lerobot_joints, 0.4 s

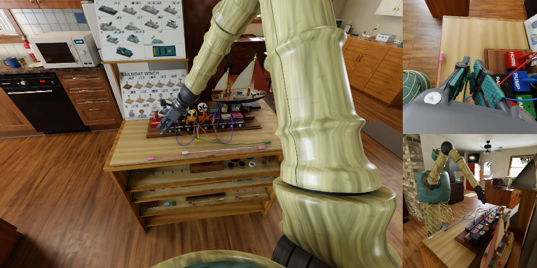R joints 142 15 1 107 50 -32 75, 781 -196 128, 28 55 -79, 80 -58 -11, 11. Torso joints 621. Base. Head -29 39. Camera 125 -42 620, 67 -38 -64, -49 -87 0
{"j1.pos": 141.8, "j2.pos": 15.0, "j3.pos": 0.8, "j4.pos": 107.2, "j5.pos": 50.4, "j6.pos": -31.6, "j7.pos": 74.8, "grip.pos": 10, "t1.pos": 621.0, "forward.pos": 0.0, "left.pos": 0.0, "turn_left.pos": 0.0, "pan.pos": -29.5, "tilt.pos": 39.5}

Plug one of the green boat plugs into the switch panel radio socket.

{"j1.pos": 141.1, "j2.pos": -0.3, "j3.pos": -8.0, "j4.pos": 96.6, "j5.pos": 38.6, "j6.pos": -43.9, "j7.pos": 99.9, "grip.pos": 0, "t1.pos": 620.8, "forward.pos": 0.0, "left.pos": 0.0, "turn_left.pos": 0.0, "pan.pos": -29.5, "tilt.pos": 39.4}
